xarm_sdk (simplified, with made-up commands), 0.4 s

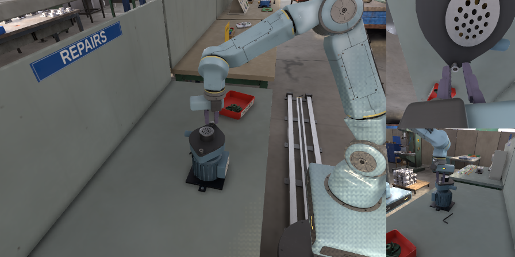R 532 -4 187, 0 1 -100, 94 35 1, 20. Camera 388 629 648, 26 -75 -61, -96 -29 -6
arm.set_servo_cartesian([532.4, -4.1, 186.6, 179.7, -0.6, 110.5])
arm.set_gripper_position(233)

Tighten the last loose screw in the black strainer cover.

arm.set_servo_cartesian([535.4, -3.8, 186.3, 179.6, -0.5, 112.4])
arm.set_gripper_position(91)
